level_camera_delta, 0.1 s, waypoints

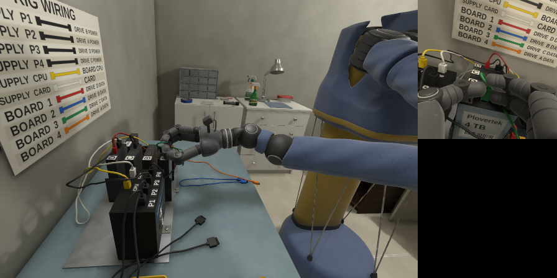R -120 254 497, -98 16 -8, -11 -21 97, 1, tips 0 -13 157, 15 6 159, -15 14 161. Base. Camera 1231, 3 41 91, 100 -7 0

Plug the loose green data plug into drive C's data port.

R500501500504499501499t500507496i500495497m500490494 B500500500
